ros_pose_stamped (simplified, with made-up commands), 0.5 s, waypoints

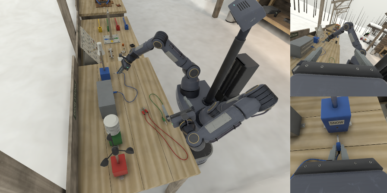R 580 -500 52, 63 1 -77, 0 -100 -1, 14. L 373 172 366, 2 -100 -7, -97 -3 25, 110. Base. Camera 668 621 1010, -19 -62 -76, -97 26 3
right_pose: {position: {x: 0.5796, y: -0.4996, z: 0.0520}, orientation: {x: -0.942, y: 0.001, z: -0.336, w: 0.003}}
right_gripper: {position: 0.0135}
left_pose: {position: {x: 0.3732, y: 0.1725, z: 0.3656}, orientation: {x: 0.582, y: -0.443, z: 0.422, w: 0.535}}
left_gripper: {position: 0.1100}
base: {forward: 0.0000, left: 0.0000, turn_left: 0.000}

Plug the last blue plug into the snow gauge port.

right_pose: {position: {x: 0.5863, y: -0.4996, z: 0.0486}, orientation: {x: -0.941, y: 0.003, z: -0.339, w: -0.002}}
right_gripper: {position: 0.0000}
left_pose: {position: {x: 0.3727, y: 0.1728, z: 0.3658}, orientation: {x: 0.582, y: -0.444, z: 0.422, w: 0.535}}
base: {forward: 0.0000, left: 0.0001, turn_left: 0.000}
